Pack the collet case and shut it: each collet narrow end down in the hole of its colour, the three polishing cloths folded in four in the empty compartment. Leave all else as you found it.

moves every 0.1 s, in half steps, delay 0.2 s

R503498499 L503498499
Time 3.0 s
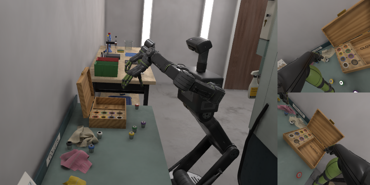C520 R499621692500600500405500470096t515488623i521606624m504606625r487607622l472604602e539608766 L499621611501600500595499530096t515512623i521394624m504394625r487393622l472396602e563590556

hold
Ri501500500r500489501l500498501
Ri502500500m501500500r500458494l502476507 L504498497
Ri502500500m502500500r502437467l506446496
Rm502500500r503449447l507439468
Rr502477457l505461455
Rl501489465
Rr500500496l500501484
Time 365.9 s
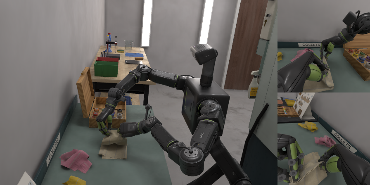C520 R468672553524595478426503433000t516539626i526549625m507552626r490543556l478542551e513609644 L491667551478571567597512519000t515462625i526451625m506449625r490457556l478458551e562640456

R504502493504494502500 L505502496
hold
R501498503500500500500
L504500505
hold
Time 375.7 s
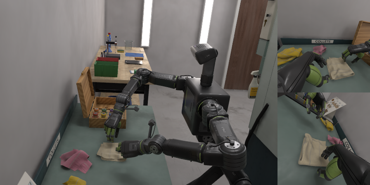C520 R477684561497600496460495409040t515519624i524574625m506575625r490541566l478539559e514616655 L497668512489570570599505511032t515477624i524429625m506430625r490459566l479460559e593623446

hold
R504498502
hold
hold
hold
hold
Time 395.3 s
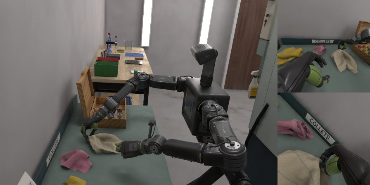C520 R440687566490599497405489470022t515529624i524567626m507564625r490541562l479539557e512618636 L497668512489570570599505511034t515478624i524429625m506429625r490459566l479460559e593623446

Rt500499500l500500501
Rr500500502
Rr500500502
R503496504i500499500
hold
Rr500499501
R502494501 L502498505497502501500
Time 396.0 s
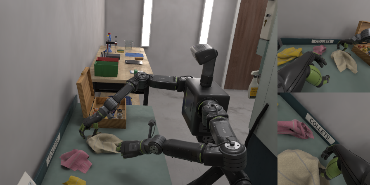C520 R440687566490599497405489470034t515522624i524571625m507572625r490541565l478539559e512618636 L497668512489570570599505511034t515478624i524429625m506429625r490459566l479460559e593623446

R503490504 L500498509493504501500
R503486504 L497498514488508501500
R504484505 L496500520487512500500
R503478506 L494502528482516499500
R503474506 L492504532478518499500
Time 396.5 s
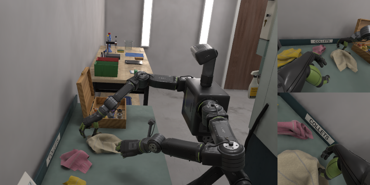C520 R441685566490599497405489470034t515522624i524571625m507572625r490540566l478539559e512617637 L497668514491573567600505508034t515478624i524429625m506429625r490459566l479460559e591623446

R505472507 L490502535475520500500
R507472508 L492502536473522499500
R507472508 L492504536473522499500
R509474509 L492506536475522500500
R512474511499502497500 L492508536475522500500
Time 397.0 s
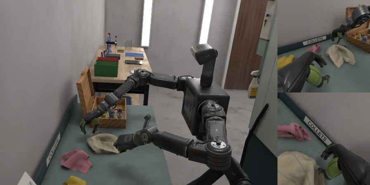C520 R441678568490599497405489470034t515522624i524571625m507572625r490540566l478539559e512613640 L495670522503587549599504486034t515478624i524429625m506429625r490459566l479460559e576624448

R519470515499504497500 L492508539474522502500e441494520
R535468528497510496500 L490512544475522505500e439490524
R549466540495518493500 L487516550476522507500
R558468545494520490500e515462547 L487520550476522507500
R562472545495520488500 L488522548477522508500
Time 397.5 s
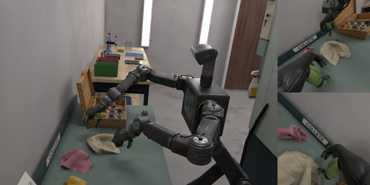C520 R447671573492600496403491475034t515522624i524571625m507572625r490540566l478539559e514606648 L492674532509596526594500465034t515478624i524429625m506429625r490459566l479460559e560623455

R565476544495520488500 L486522547477522508500
R567484541494520490500 L488524543478520506500
R569494540492522493500 L492518532486514504500
R572504539493524496500 L497514519
R572512535494524499500 L500514509
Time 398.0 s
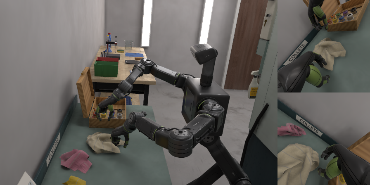C520 R464665584499600491400499495034t515522624i524571625m507572625r490540566l478539559e520599661 L488681543506600504585497447034t515478624i524429625m506429625r490459566l479460559e546624464

R571516529493522501500 L499512506
R559516525494520499500 L497510505
R548514521496516498500 L499508506
R533510515498510499500 L500506504
R520504509498506499500 L501502503499500502500
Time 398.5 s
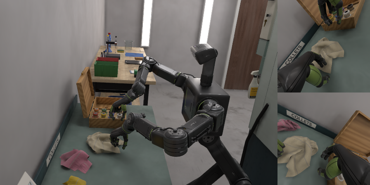C520 R482668591497599484401500516034t515522624i524571625m507572625r490540566l478539559e523600669 L487685545506600503584497446034t515478624i524429625m506429625r490459566l479460559e544626466

L502500501
R504498500
hold
hold
hold
